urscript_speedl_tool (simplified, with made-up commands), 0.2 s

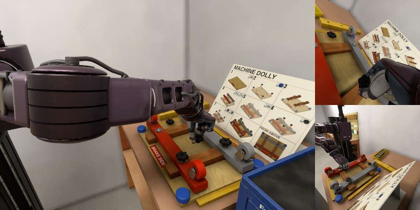R 106 331 481, 0 100 0, 70 0 71, 19, tips 13 16 104, 12 59 105, 6 37 53, -8 34 48, -18 35 43. Base. Camera 435, -3 41 91, 100 7 0

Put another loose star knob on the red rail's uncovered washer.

speedl(in_tool([0.223, 0.013, -0.001, 0.02, 0.03, -0.51]), a=5)
rq_move(241)
set_thumb([0.000, 0.000, 0.000])
set_index([0.000, 0.000, 0.000])
set_middle([0.000, 0.004, -0.005])
set_ring([0.002, 0.009, -0.008])
set_little([-0.002, 0.005, -0.004])
set_base([0.000, 0.000, 0.00])
